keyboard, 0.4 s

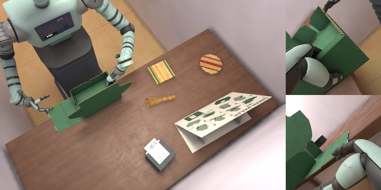R -511 1268 454, 93 -5 36, 36 -1 -93, 72, tips 13 -3 104, 18 81 105, 3 82 105. L -145 1240 575, 0 100 0, 79 0 61, 4, tips 13 -33 103, 20 -48 104, 4 -51 104. Base. Camera 2051, 3 93 37, 100 -3 0

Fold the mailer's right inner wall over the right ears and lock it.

R> a16 f20 w5 e2 x1 L> f5 w1 x4 thumb 0 0 1
